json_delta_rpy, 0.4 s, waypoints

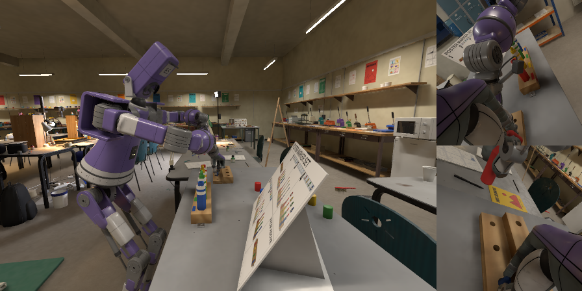R 448 174 856, 0 0 -100, 37 93 0, 3, tips 15 33 125, 16 58 126, 6 44 74, -10 40 66. L 366 214 984, 3 -5 -100, -48 88 -6, 1, tips 15 -34 125, 16 -57 126, 7 -44 66, -10 -42 59. Base. Camera 642 -903 1181, -17 97 -15, 99 17 -1

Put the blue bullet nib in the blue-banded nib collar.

{"right": {"position": {"x": 1.2, "y": -5.3, "z": 20.2}, "rotation": {"roll": 0.5, "pitch": 0.0, "yaw": -1.0}, "grip": 0.00, "thumb": {"thumb_x": 0.5, "thumb_y": 7.2, "thumb_z": -1.8}, "index": {"index_x": 1.1, "index_y": -7.1, "index_z": -1.8}, "middle": {"middle_x": 0.0, "middle_y": 0.0, "middle_z": -3.0}, "ring": {"ring_x": 0.0, "ring_y": 0.0, "ring_z": -3.0}}, "left": {"position": {"x": 0.0, "y": -0.1, "z": 0.0}, "grip": 0.00, "thumb": {"thumb_x": 0.6, "thumb_y": -7.3, "thumb_z": -2.1}, "index": {"index_x": 1.0, "index_y": 7.6, "index_z": -2.3}, "middle": {"middle_x": -0.1, "middle_y": 0.1, "middle_z": 0.6}, "ring": {"ring_x": 0.0, "ring_y": 0.0, "ring_z": -0.1}}, "base": {"forward": -0.1, "left": 0.0, "turn_left": 0.0}}
